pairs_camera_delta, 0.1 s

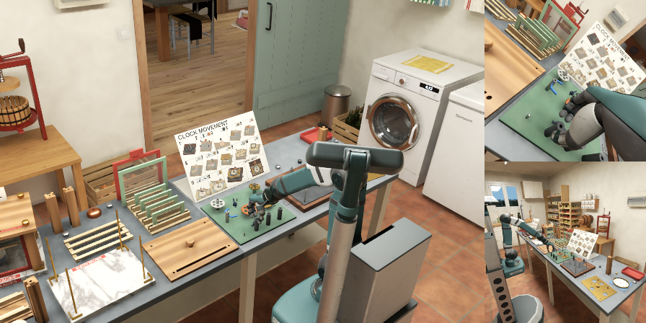R 55 216 1759, -3 85 53, -54 -46 70, 28, tips 15 25 124, 22 68 125, 4 69 126. Base. Camera 1186, 3 -85 -53

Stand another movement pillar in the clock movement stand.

position x=+1 y=+10 z=+6 rotation rx=+0.1 ry=+0.1 rz=+0.1 grip=+1 thumb thumb_x=+0 thumb_y=+0 thumb_z=+0 index index_x=+0 index_y=+0 index_z=+0 middle middle_x=+0 middle_y=+0 middle_z=+0 | base forward=+0 left=+0 turn_left=+0.0
